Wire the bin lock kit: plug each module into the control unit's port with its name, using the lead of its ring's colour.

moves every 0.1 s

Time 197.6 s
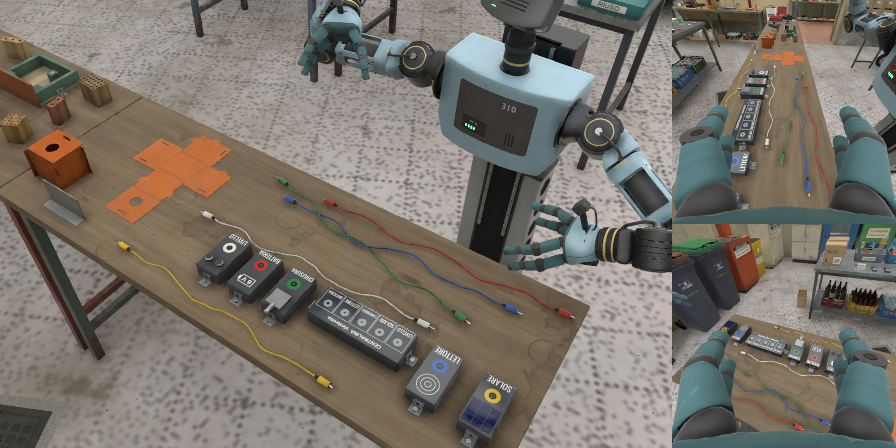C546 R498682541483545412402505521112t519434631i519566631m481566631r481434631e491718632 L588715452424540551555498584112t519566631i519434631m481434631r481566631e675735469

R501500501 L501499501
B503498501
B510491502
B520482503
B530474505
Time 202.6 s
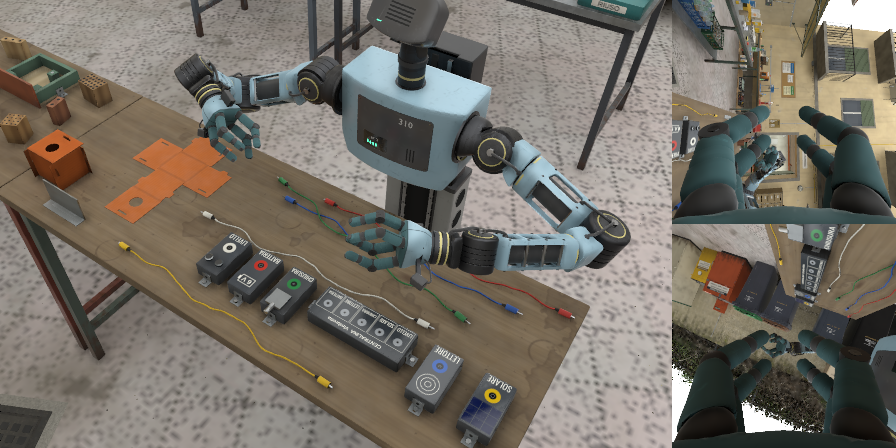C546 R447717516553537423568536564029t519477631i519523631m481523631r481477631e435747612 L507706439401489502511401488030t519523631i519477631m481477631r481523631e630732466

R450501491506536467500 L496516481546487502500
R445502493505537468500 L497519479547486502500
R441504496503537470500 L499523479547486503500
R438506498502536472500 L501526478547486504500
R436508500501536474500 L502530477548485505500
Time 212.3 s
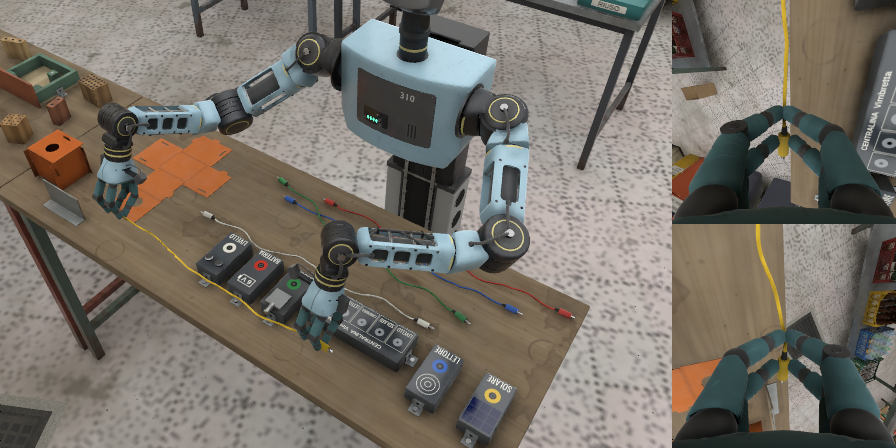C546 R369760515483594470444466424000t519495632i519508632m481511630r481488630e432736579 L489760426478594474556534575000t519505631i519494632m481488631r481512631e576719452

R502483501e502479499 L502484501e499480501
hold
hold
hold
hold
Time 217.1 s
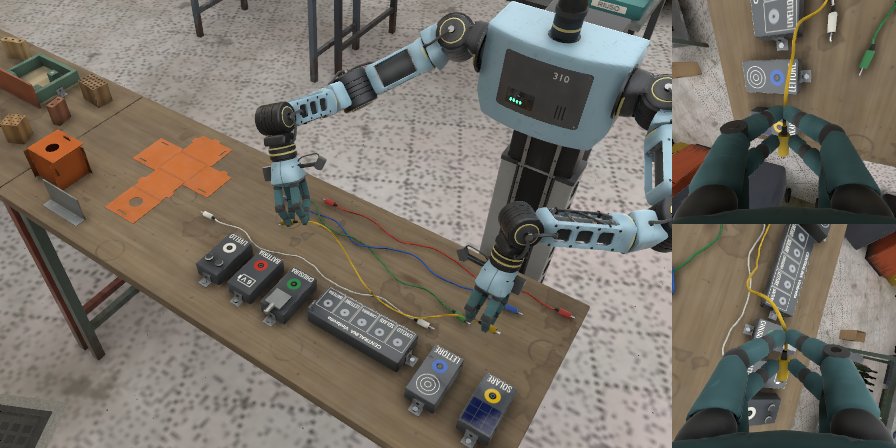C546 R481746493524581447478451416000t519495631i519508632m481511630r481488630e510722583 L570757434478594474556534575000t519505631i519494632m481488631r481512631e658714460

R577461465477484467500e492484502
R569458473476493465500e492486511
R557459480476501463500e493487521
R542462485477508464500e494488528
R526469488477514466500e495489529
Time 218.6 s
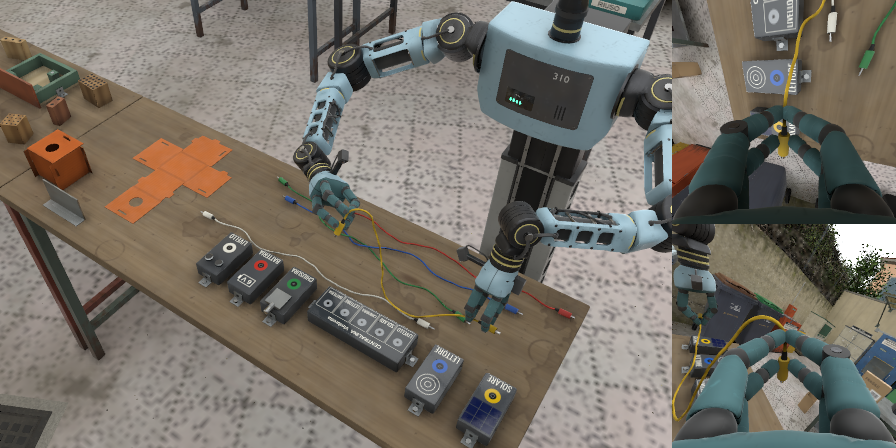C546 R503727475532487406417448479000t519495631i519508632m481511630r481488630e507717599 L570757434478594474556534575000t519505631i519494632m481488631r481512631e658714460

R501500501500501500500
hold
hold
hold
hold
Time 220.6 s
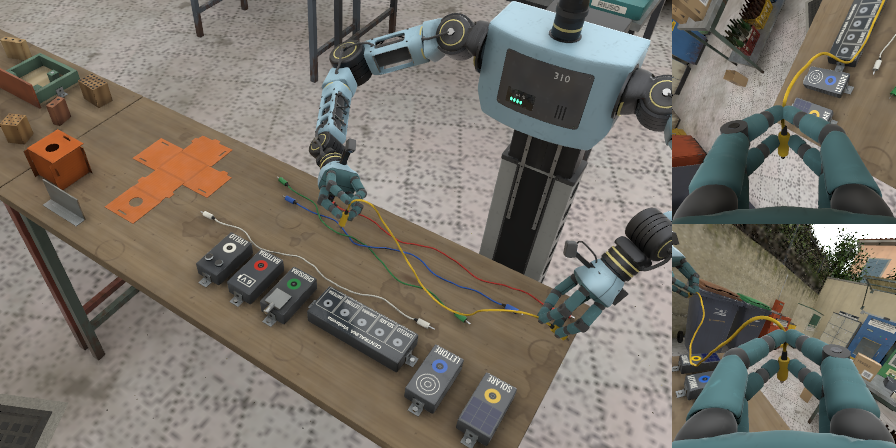C546 R505720474518486403409461489000t519495631i519508632m481511630r481488630e508717603 L595727411433568470507546589000t519505631i519494632m481488631r481512631e696710464

R504506466502506493500 L500483463503489521500
R503508458502506493500 L486491466503489521500
R502509454502506492500 L476497470503488521500
R502510452502507492500 L468504476503488522500
R502510452503508492500 L462508480503489522500
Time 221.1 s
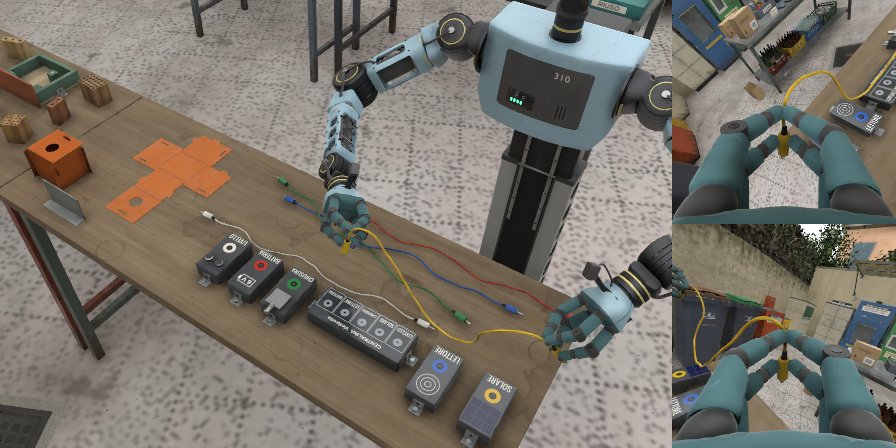C546 R505723457508487401404471496000t519495631i519508632m481511630r481488630e511725587 L590723397421548461480539590000t519505631i519494632m481488631r481512631e693714464

R503512452503508493500 L459511484503489522500
R504513452503508493500 L457515487504489522500
R507518455503507493500 L458520491504489522500
R510522460503507493500 L461525496504490523500
R516529473503507493500 L471532506503491523500
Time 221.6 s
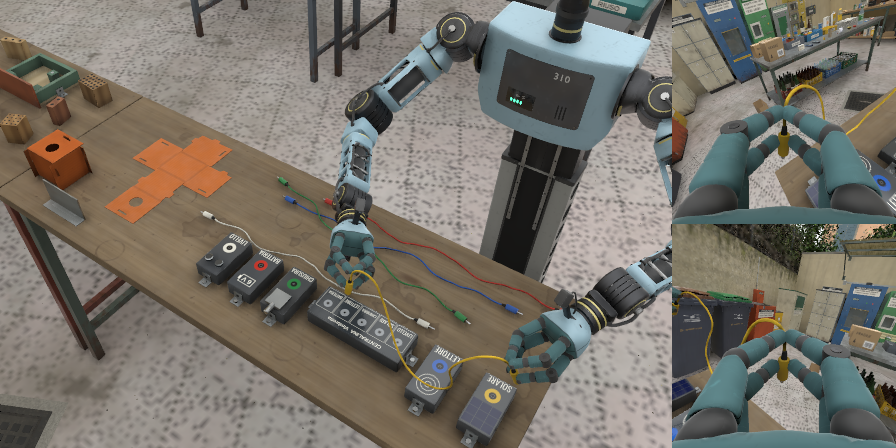C546 R507730437497490401402481505000t519495631i519508632m481511630r481488630e520732568 L573729390416524451456523587000t519505631i519494632m481488631r481512631e678726465

R520533488503507493500 L483536517503492523500
R523535505503507494500 L499537526503492522500
R523534519502507495500 L511536531504493522500
R523535528502506496500 L520537534503494519500
R522539532501505497500 L523541535502495516500
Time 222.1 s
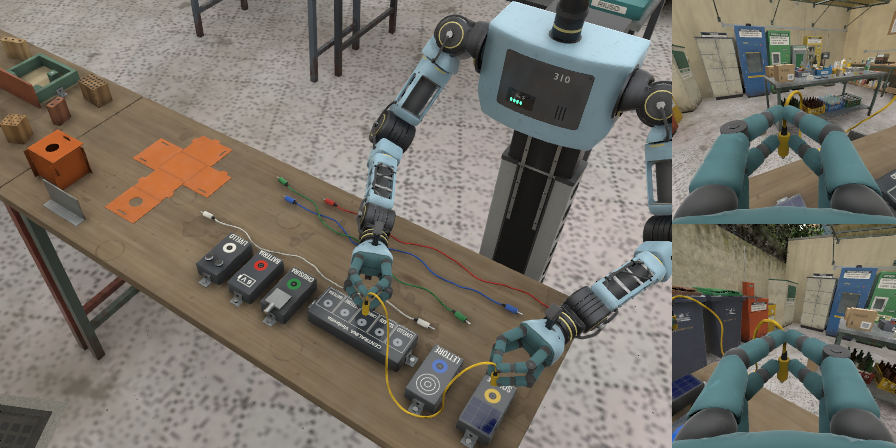C546 R515744438487495401401489513000t519495631i519508632m481511630r481488630e535746568 L572744399418501443443502582000t519505631i519494632m481488631r481512631e677743479

R521544532501503498500 L522546533501497510500
R520549529 L519550530
R516549524 L515549524
R512545518 L512545518
R508535511 L507534512
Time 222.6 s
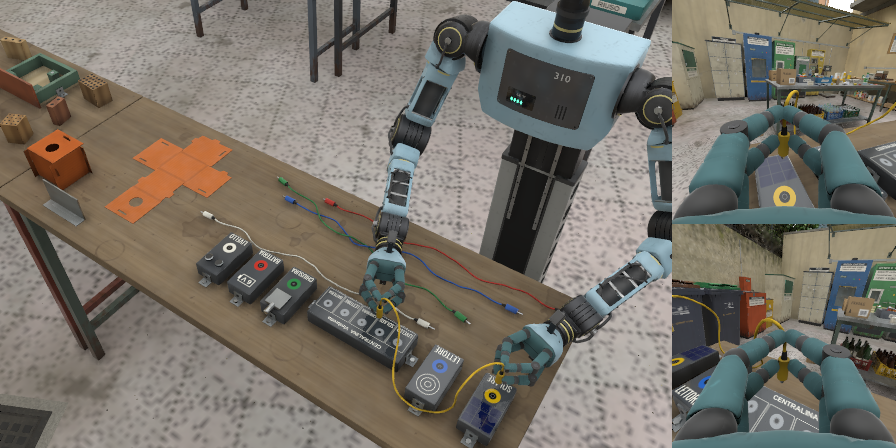C546 R523763449484496401402491516000t519495631i519508632m481511630r481488630e547754578 L580764410420494441441496580000t519505631i519494632m481488631r481512631e684747487

R504525507 L504524508500500500500
R502515504 L502514505
R501509503 L501509503
R501505502
L500502501
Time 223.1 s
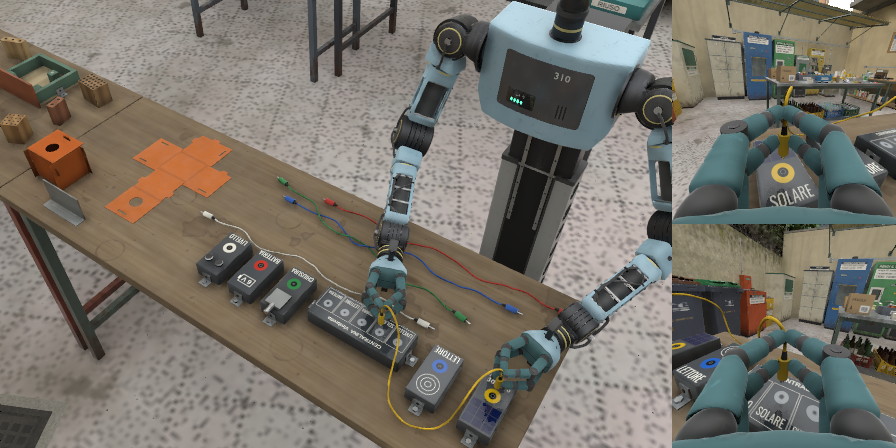C546 R524771451485496401402491516000t519495631i519508632m481511630r481488630e548755578 L581771412420494441441496580000t519505631i519494632m481488631r481512631e683747487

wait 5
L500499502
R500500502
hold
L500499502
hold
R500499501
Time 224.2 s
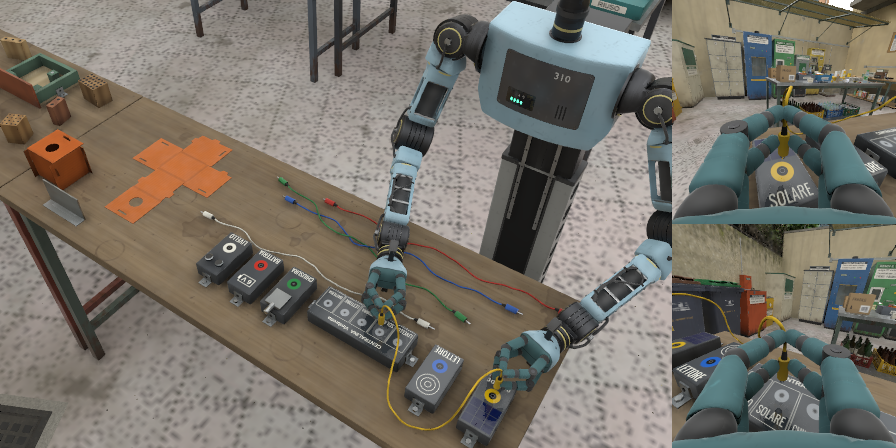C546 R524771451485496401402491516000t519496631i519508632m481511630r481488630e548755578 L581771412420494441441496580000t519505631i519494632m481488631r481512631e683747487

hold
R500500501
R499504501 L499503501
R499508501 L498508500
R499511501 L498511500
R499511501 L498512500
R499510501 L499510501
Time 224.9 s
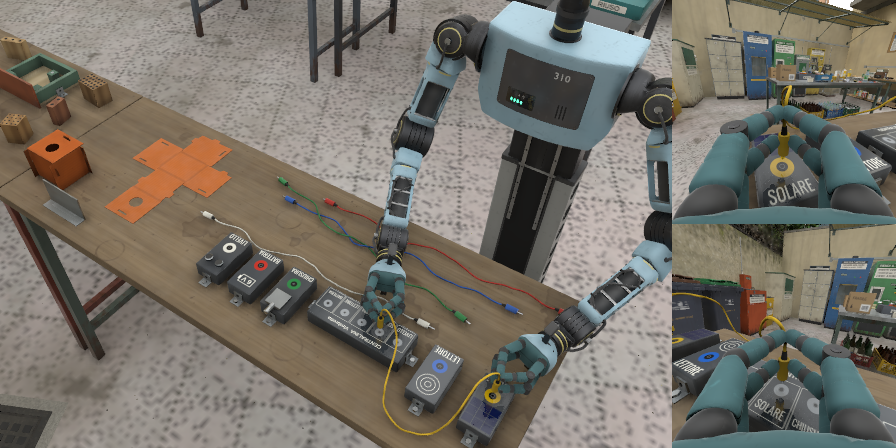C546 R523775451485496401402491516000t519496631i519508632m481511630r481488630e548755577 L580774412420494441441496580000t519505631i519494632m481488631r481512631e681747486

R500508501 L499509501
R500508501 L500508501500500499500
R500508501 L500508501
R500506501
hold
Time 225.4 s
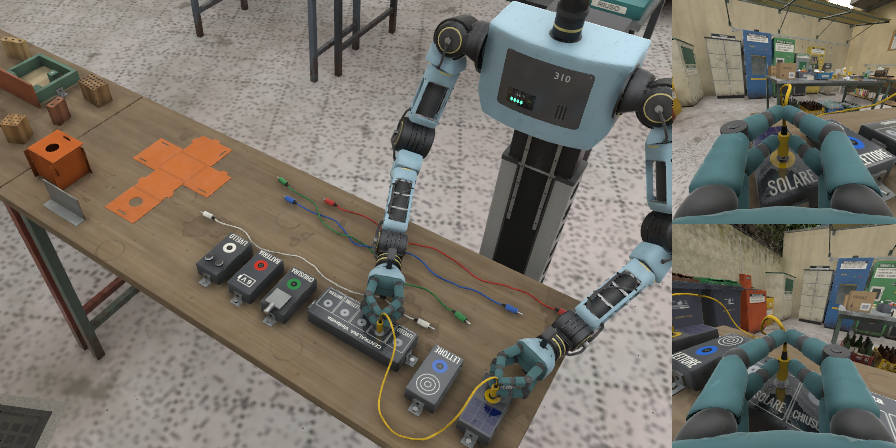C546 R523778451485496401402491516000t519496631i519508632m481511630r481488630e549755575 L580778411420495441441497580000t519505631i519494632m481488631r481512631e679747486

hold
hold
R500502500t500519489i500471482m500476487r500525487 L499502501t500481489i500530481m500527485r500473485
R500503500t500526483i500462471m500466477r500534478 L499503501t500474483i500539470m500536476r500463475
R500504500t500527483i500461470m500465476r500535477 L499504501t500473482i500540469m500537474r500462474
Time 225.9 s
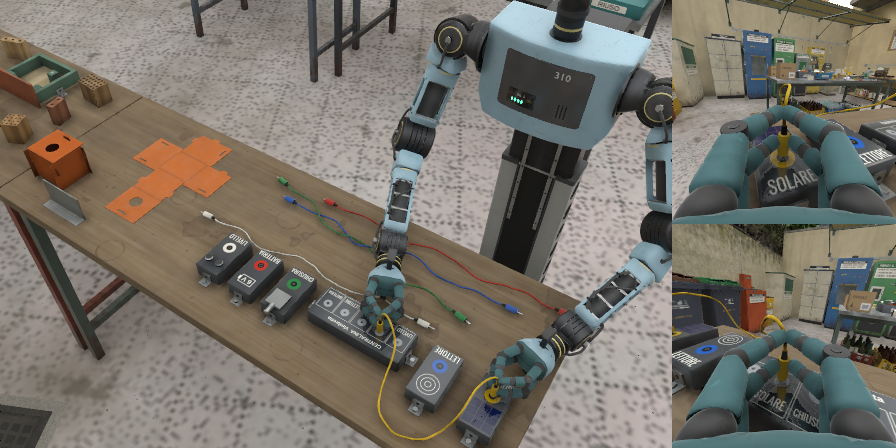C546 R523778451485496401402491516000t519496631i519508632m481511630r481488630e549754575 L580778412420494441441497580000t519505631i519494632m481488631r481511631e679747486

R500505500t500527482i500460469m500465475r500535476 L499506500i500540468
R499507500 L499507500m500538474
R499508500e503501496 L499508500
R499509499e503501496 L499509500
R499511499e503501496 L499511500
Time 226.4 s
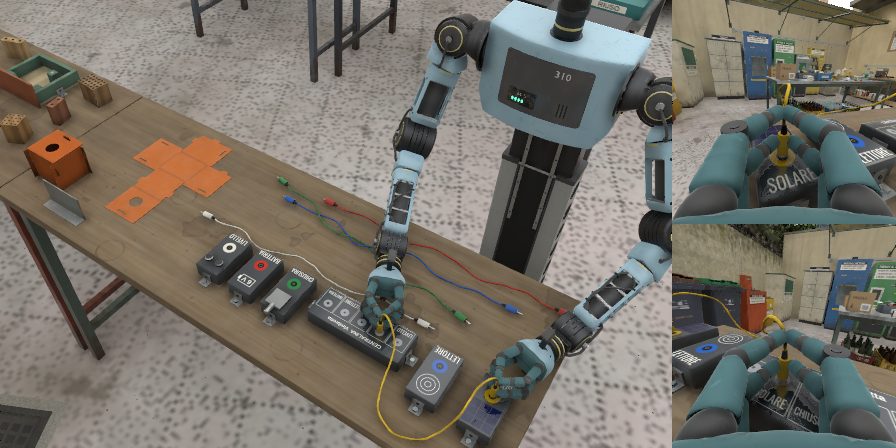C546 R524779451485495401402491516000t519496631i519508632m481511630r481489630e549754574 L580779412420494441441497580000t519505631i519494632m481488631r481511631e678747485

R499512499e501500496 L499512500
R499513499e501500497 L498513500
Re500500498 L499513499
hold
R499506499 L499505500
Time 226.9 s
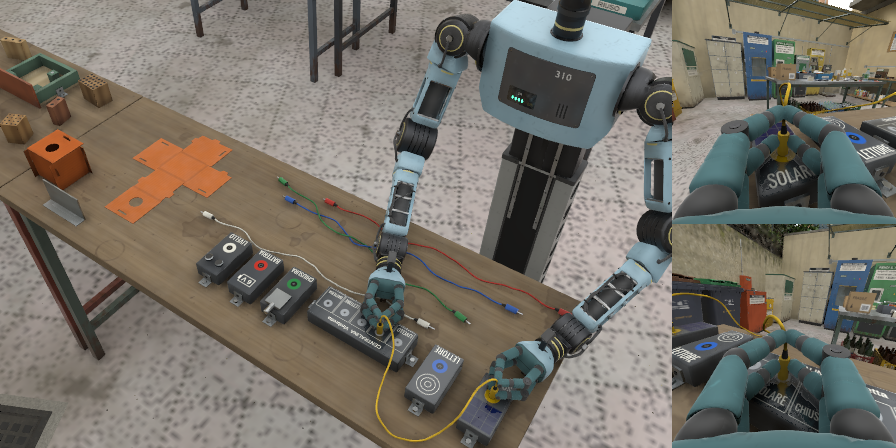C546 R524780451485494401402491516000t519496631i519508632m481511630r481489630e549754572 L580780412420493441441497580000t519505631i519495632m481488631r481511631e676747485

R499502500 L499501500
R499499500 L499498500
R499497500 L499496500
R499497501
R499497501
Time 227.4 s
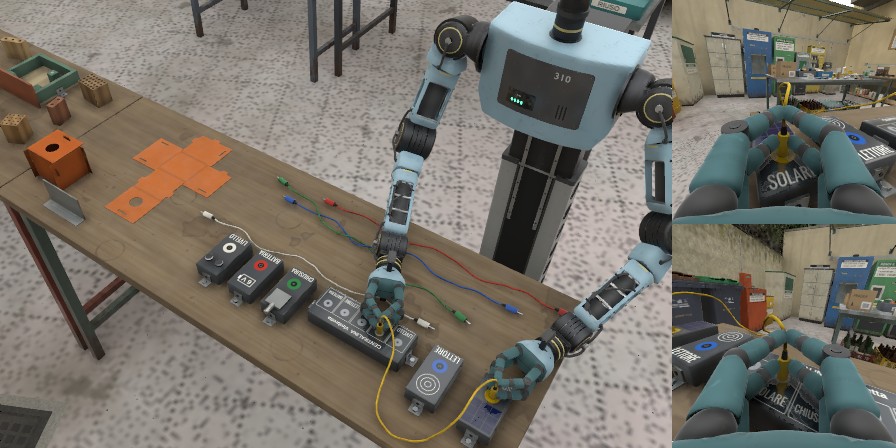C546 R523780450485496401402491516000t519496631i519508632m481511630r481489630e549755575 L580780411420495441441496580000t519505631i519495632m481488631r481511631e678748486

hold
hold
R499498501i500461470m500465476r500534477 L500498501i500539469m500537474
R500499502t500517489i500471480m500474484r500526485 Lt500482489i500529480m500529483r500472483
Rt500499497i500493494m500493496r500507496 L501499502t500501497i500506494m500509495r500492495
R500499503t500486500i500510499m500507501r500493501 Lt500514500i500488499m500494500r500507500
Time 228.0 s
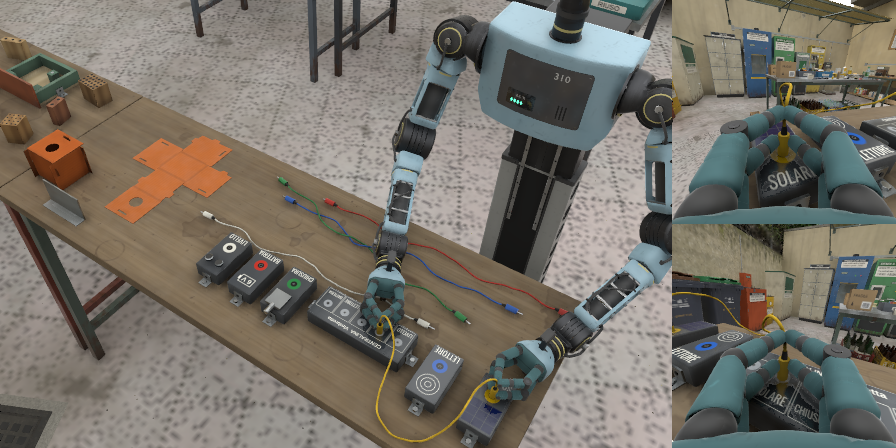C546 R523780451485496401402491516000t519494630i519508631m481512630r481487630e549755575 L580780411420495441441496580000t519507630i519495631m481488631r481512631e679748486

R500499504t500484500i500513499m500510501r500491501 L502499503t500516500i500484500m500491500r500509500
R501499506t500484501i500515500m500510501r500491501 L504498505t500513501m500491501r500510501
R502498513t500493501i500508501m500506501r500494501 L510497509t500505501r500506501
R503495521t500499500m500502500r500498500 L517495514t500501500i500497500m500498500r500502500
R505488531i500500501 L525489519
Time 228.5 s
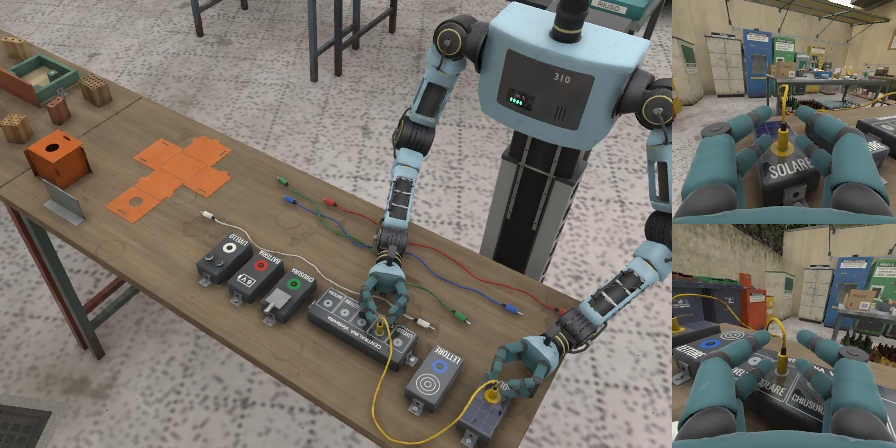C546 R524779455484496401402491516026t519479631i519521631m481521631r481479631e549756579 L584779414420495440441496580024t519520631i519480631m481479631r481521631e682748487

R505480537500499500500i500499500r500501500 L529481523m500501500
R504469539502499500500 L528469523499501498500
R500462537505498500500t500497500i500502500m500503500r500498500 L524462523498503496500t500503500i500497500m500498500r500503500
R493465536509498500500 L517465522497506491500
R487472536513497500500 L511473522496509487500
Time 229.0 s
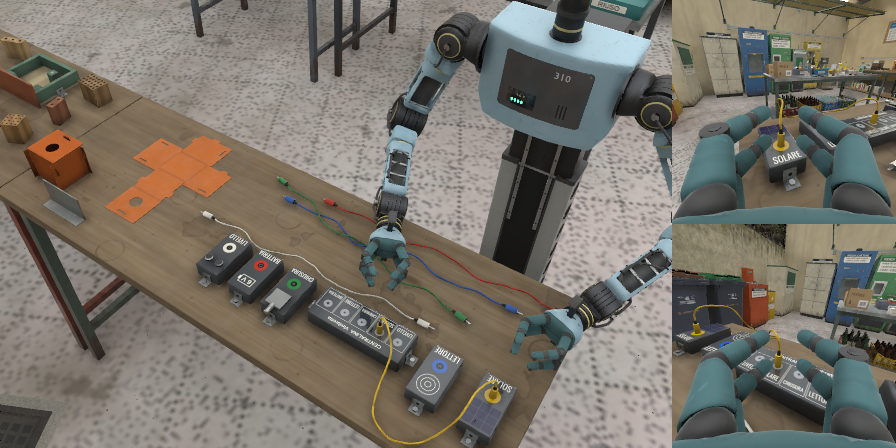C546 R524767470486504401401490513028t519477631i519522631m481523631r481478631e546755598 L594767423417500444444502583029t519523631i519478631m481478631r481523631e699746495

R483482535517495501500m500501500 L506482522495511484500r500501500
R483487533519494502500i500501500 L503488521495512482500m500499500
R482491532520494504500e441448526 L502492521495512481500
R482493532521494505500 L502494520495512480500
R482494532521494506500 L502495520495512480500
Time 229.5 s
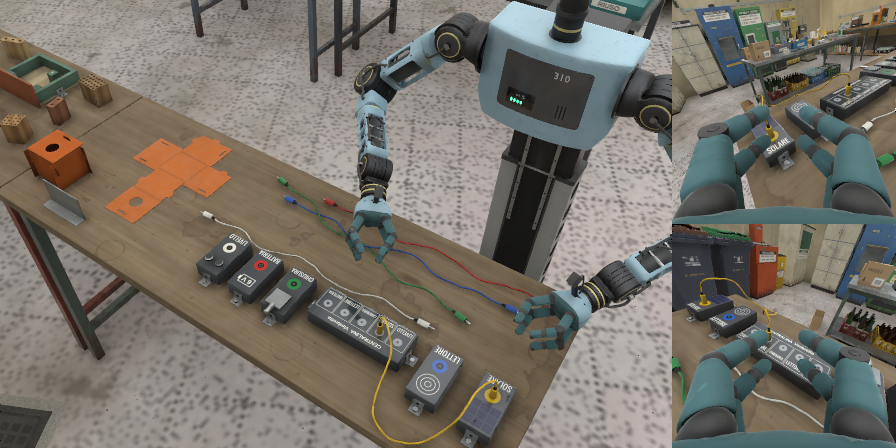C546 R517762484493530405401484502030t519477631i519523631m481523631r481477631e525739611 L595763432412519457461521590030t519523631i519477631m481477631r481523631e708739494

R482495532521494506500 L502495520495512480500
R481497532520493507500 L502497520495512480500e511475481
R480498532520493508500 L502497520495512479500e508475480
R479498533520493508500 L502498520495511479500
R479498533520493509500 L501499520495511479500
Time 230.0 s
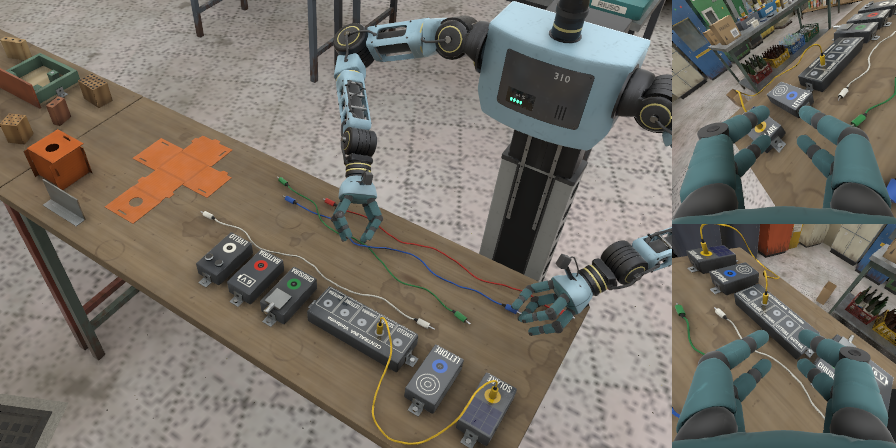C546 R509762497497556417404475487030t519477631i519523631m481523631r481477631e511713616 L596762440415543469485536592030t519523631i519477631m481477631r481523631e712730488

R481498534520492509500 L501500521496511479500
R482499534520491510500 L501500521496511479500
R481500534519491510500 L501500522496510479500
R481501534519490511500 L501500522495510479500
R480501534518490511500 L501501522495510479500
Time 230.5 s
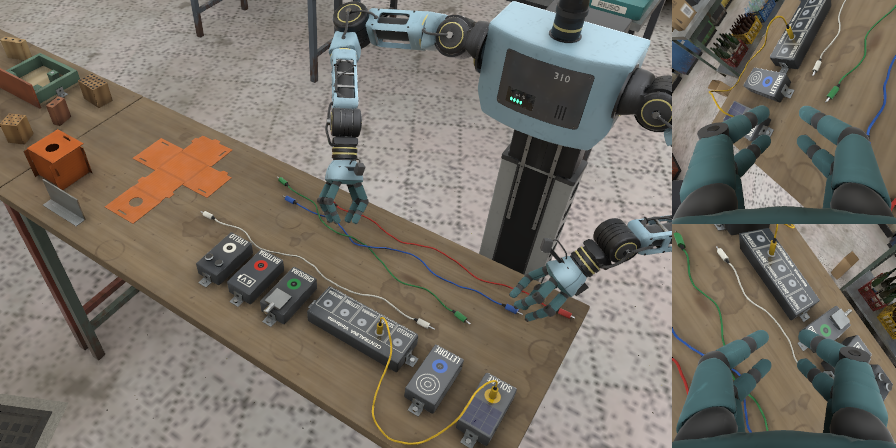C546 R502763512497576435411468467030t519477631i519523631m481523631r481477631e509700621 L596763449428565477510543590030t519523631i519477631m481477631r481523631e710726482

R480502535518490511500 L501502523495510479500
R480503537518490511500 L501503523495509479500
R480503538517490512500 L502504524495509478500
R480504540517490512500 L502505525495508478500
R479505541516490512500 L502505525495508478500
